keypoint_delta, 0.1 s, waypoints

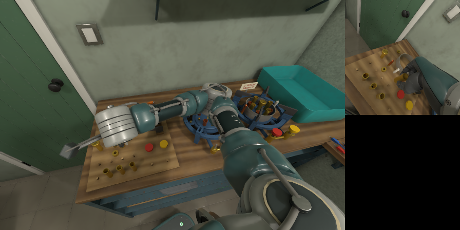R -190 415 242, -1 100 0, -58 -1 82, 5, tips 15 33 124, 16 60 125, 6 45 63, -10 42 56, -22 42 51. Base. Head -28 48. Camera 583, 0 75 67, 100 0 0

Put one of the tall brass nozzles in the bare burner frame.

R546488535500499503504500494t504532486i506469485m500500500r500499501l501499501 B500500500 E501500
